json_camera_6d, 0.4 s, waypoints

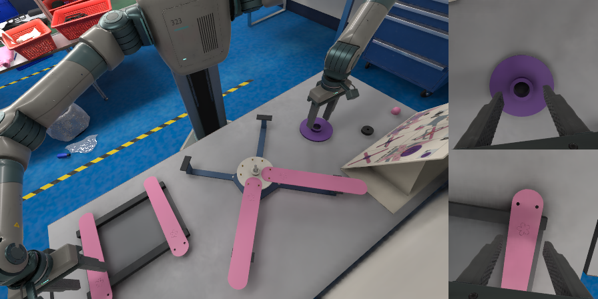R -375 351 578, 12 57 81, -83 51 -22, 67. L 358 -110 791, 12 56 82, -88 43 -17, 66. Base. Camera 680, -12 -57 -82
{"right": {"position": [-0.375, 0.351, 0.578], "rotation": [0.539, 0.651, -0.534, -0.833, 0.505, -0.224], "gripper": 0.067}, "left": {"position": [0.358, -0.110, 0.791], "rotation": [0.451, 0.706, -0.547, -0.885, 0.434, -0.169], "gripper": 0.066}, "base": [0.000, 0.000, 0.000]}

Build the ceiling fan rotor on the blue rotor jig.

{"right": {"position": [-0.371, 0.365, 0.603], "rotation": [0.532, 0.656, -0.535, -0.838, 0.500, -0.219], "gripper": 0.067}, "left": {"position": [0.358, -0.110, 0.791], "rotation": [0.451, 0.706, -0.547, -0.885, 0.434, -0.170], "gripper": 0.066}, "base": [0.000, 0.000, 0.000]}
